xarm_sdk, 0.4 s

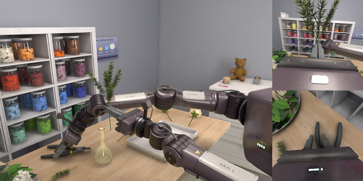R 791 -503 19, 65 -8 -75, -20 -98 -6, 32. L 602 -307 253, 49 -85 20, -87 -50 -1, 2. Camera 812 386 532, -39 -88 -28, -91 42 -2
right.set_servo_cartesian([791.5, -503.2, 19.3, -175.1, -41.1, -14.7])
right.set_gripper_position(247)
left.set_servo_cartesian([601.5, -306.9, 252.8, -4.1, -78.2, 124.0])
left.set_gripper_position(12)

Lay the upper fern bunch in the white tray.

right.set_servo_cartesian([776.4, -503.6, 60.0, -174.4, -40.9, -14.6])
left.set_servo_cartesian([600.9, -306.9, 253.2, -4.1, -78.2, 124.1])
left.set_gripper_position(0)
